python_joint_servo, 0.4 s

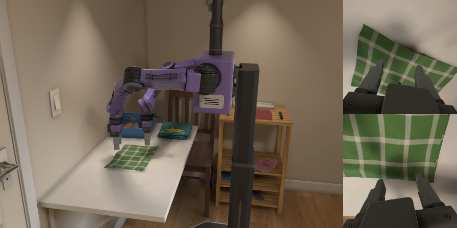R joints 79 20 70 100 -81 -82 94, 400 -12 863, 0 0 -100, 25 -97 0, 63. L joints 94 12 49 75 91 63 -128, 538 79 863, -1 0 -100, 24 -97 0, 63. Torso joints 846. Base. Camera -71 1509 1526, 21 -93 -31, -98 -22 0
right.servo_j([1.380, 0.341, 1.225, 1.743, -1.420, -1.434, 1.643])
right.gripper.move(0.063)
left.servo_j([1.649, 0.217, 0.859, 1.305, 1.584, 1.096, -2.236])
left.gripper.move(0.063)
torso.move(0.846)
base.move(0.000, 0.000, 0.000)

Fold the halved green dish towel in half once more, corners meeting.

right.servo_j([1.296, 0.160, 1.193, 1.557, -1.467, -1.373, 1.890])
left.servo_j([1.512, 0.071, 0.873, 1.094, 1.587, 1.090, -2.485])
torso.move(0.845)
